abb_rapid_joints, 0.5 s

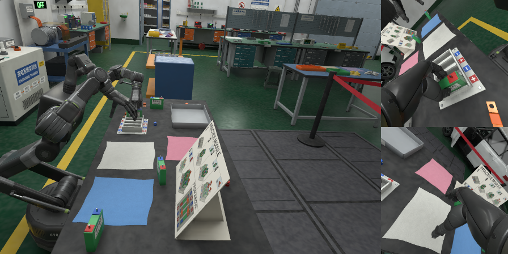R joints 145 61 -80 121 -85 98 -119, 447 -233 1005, 0 0 -100, 100 0 0, 96, tips 15 -12 123, 21 106 124, 4 106 125, -13 107 122, -28 104 102. L joints 134 56 -99 114 127 -64 -32, 444 135 880, -1 0 -100, -7 100 0, 22, tips 15 -27 124, 23 -64 126, 6 -64 125, -10 -43 56, -22 -42 51. Torso joints 100. Base. Camera 674 -1367 1513, 9 90 -44, 100 -6 8
T_ROB_R: MoveAbsJ [144.9,60.5,-80.4,120.7,-84.9,98.3,-119.4], vmax, fine, tool0;
T_ROB_R: g_MoveTo 96.0;
T_ROB_R: Set_thumb [14.9,-12.0,123.1];
T_ROB_R: Set_index [21.1,105.6,124.2];
T_ROB_R: Set_middle [3.9,106.3,125.3];
T_ROB_R: Set_ring [-12.6,106.7,121.6];
T_ROB_R: Set_little [-28.2,104.3,102.2];
T_ROB_L: MoveAbsJ [133.9,56.3,-99.1,114.5,127.2,-63.6,-31.7], vmax, fine, tool0;
T_ROB_L: g_MoveTo 21.7;
T_ROB_L: Set_thumb [14.6,-27.1,124.2];
T_ROB_L: Set_index [23.4,-63.5,125.8];
T_ROB_L: Set_middle [6.2,-64.0,125.4];
T_ROB_L: Set_ring [-10.0,-43.0,55.7];
T_ROB_L: Set_little [-21.9,-41.6,50.9];
Set_torso [100.3];
Set_base [0.0,0.0,0.0];

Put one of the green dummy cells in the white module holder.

T_ROB_L: MoveAbsJ [133.9,56.3,-99.1,114.4,127.3,-63.8,-31.8], vmax, fine, tool0;
T_ROB_L: g_MoveTo 36.6;
T_ROB_L: Set_thumb [14.4,-20.5,124.4];
T_ROB_L: Set_index [23.7,-72.6,125.9];
T_ROB_L: Set_middle [6.4,-72.0,125.9];
T_ROB_L: Set_ring [-10.0,-41.5,58.7];
T_ROB_L: Set_little [-21.9,-40.6,53.4];
